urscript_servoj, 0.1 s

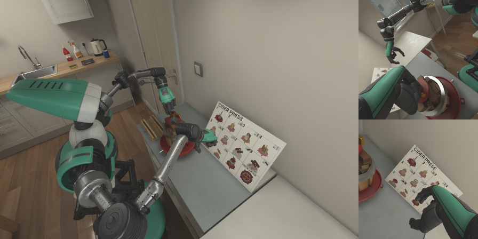R joints 124 67 -100 108 -90 65 -157, 536 -232 238, 0 0 -100, 93 36 0, 48, tips 15 15 124, 24 78 125, 6 78 125, -10 41 66, -22 39 60. L joints 114 45 -82 100 124 -75 -33, 448 54 281, 0 0 -100, 1 100 0, 0, tips 21 -44 81, 17 -52 126, 6 -43 75, -10 -40 66, -22 -39 59. Torso joints 220. Base. Camera 319 -680 831, 20 74 -64, 93 -35 -11
servoj([2.1604, 1.1618, -1.7431, 1.8863, -1.5671, 1.1342, -2.7466]) # right
rq_move(127) # right
set_thumb([0.015, 0.015, 0.124]) # right
set_index([0.024, 0.078, 0.125]) # right
set_middle([0.006, 0.078, 0.125]) # right
set_ring([-0.010, 0.041, 0.066]) # right
set_little([-0.022, 0.039, 0.060]) # right
servoj([1.9866, 0.7869, -1.4383, 1.7447, 2.1607, -1.3017, -0.5787]) # left
rq_move(255) # left
set_thumb([0.021, -0.044, 0.081]) # left
set_index([0.017, -0.052, 0.126]) # left
set_middle([0.006, -0.043, 0.075]) # left
set_ring([-0.010, -0.040, 0.066]) # left
set_little([-0.022, -0.039, 0.059]) # left
set_torso([0.220])
set_base([0.000, 0.000, 0.0000])

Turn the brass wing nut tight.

servoj([2.1600, 1.1616, -1.7433, 1.8847, -1.5668, 1.1339, -2.7480]) # right
servoj([1.9616, 0.7458, -1.4320, 1.6093, 2.1579, -1.3534, -0.6645]) # left
set_thumb([0.022, -0.045, 0.081]) # left
set_index([0.018, -0.047, 0.124]) # left
set_middle([0.007, -0.043, 0.074]) # left
set_ring([-0.010, -0.040, 0.067]) # left
set_base([0.000, 0.000, 0.0004])
